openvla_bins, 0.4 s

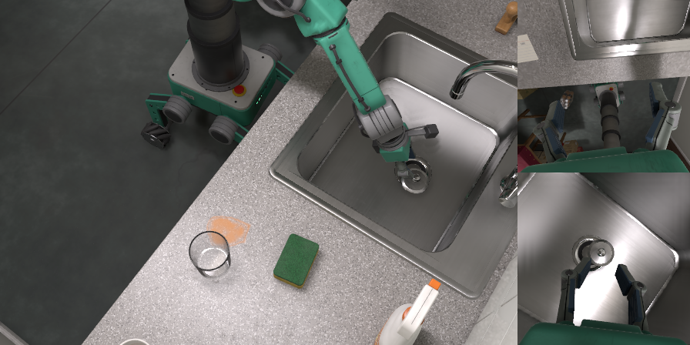R 350 -18 1430, 46 44 77, -18 90 -40, 41. L 230 -421 1315, 4 41 91, -46 82 -35, 116. Camera 1403, -5 -41 -91

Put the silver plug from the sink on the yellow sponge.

134 134 144 129 128 128 91 128 128 128 128 128 128 255
